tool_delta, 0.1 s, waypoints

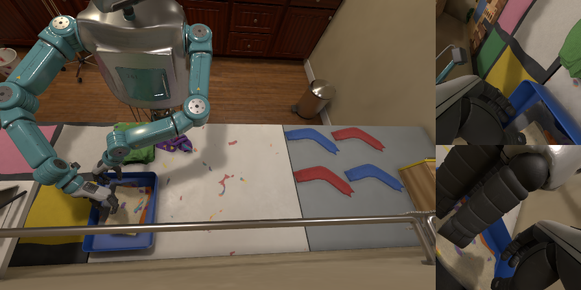R -346 785 112, 6 87 -49, 100 -9 -4, 28, tips 15 26 124, 21 69 125, 4 69 125. L -350 786 226, 14 95 -28, 98 -9 17, 28, tips 15 -25 124, 21 -68 125, 4 -69 125. Base. Camera 905, 8 89 45, 100 -9 0

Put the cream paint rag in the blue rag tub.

R507512486500500500501t500500500i500500500m500500500 L506514490500500500500t500500500i500500500m500500500 B500501500
